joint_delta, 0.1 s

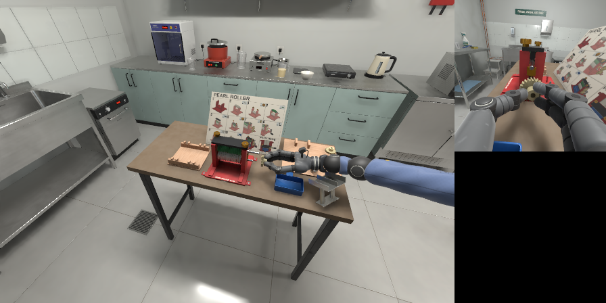R joints 71 65 -96 106 -2 32 155, 762 -169 87, 23 95 -19, 97 -24 1, 9, tips 0 -16 175, 15 14 177, -15 19 177. Torso joints 682. Base. Head 2 39. Camera 141 -5 649, 77 3 -63, 4 -100 -1

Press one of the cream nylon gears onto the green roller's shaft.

R500500501500500501499491t500519491i500488495m500479491 B500500500
